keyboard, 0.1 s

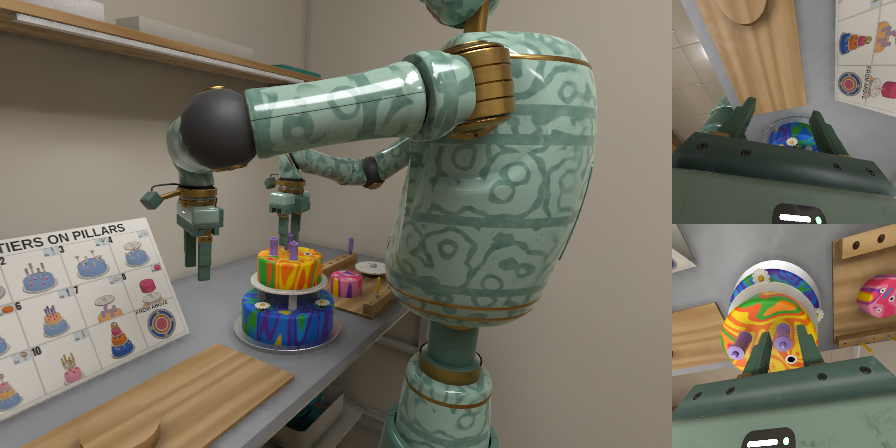R -104 270 1019, -1 100 0, 50 1 86, 36. L -248 261 745, -2 100 -1, -56 0 83, 76. Base. Camera 1292, 1 21 98, 100 -6 0

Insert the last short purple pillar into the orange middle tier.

R> a1 r7
